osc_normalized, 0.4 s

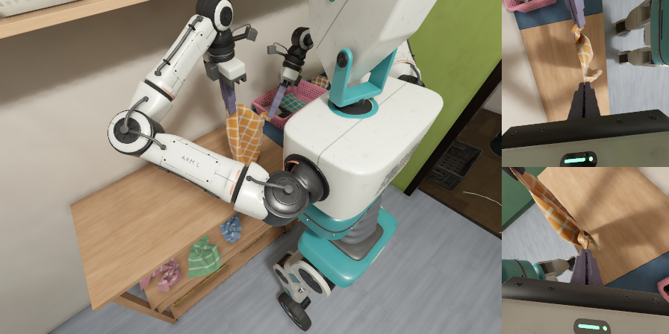R 381 -55 276, 4 54 -84, 69 -62 -37, 2. L 385 108 383, 11 -5 -99, -99 6 -11, 2. Base. Camera -118 419 773, 54 -38 -75, -66 -75 -9

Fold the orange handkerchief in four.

[0.016, 0.197, -0.116, 0.173, -0.207, 0.250, 1.00, 0.000, 0.033, 0.174, 0.260, -0.067, 0.002, 1.00, 0.000, 0.000, 0.000]
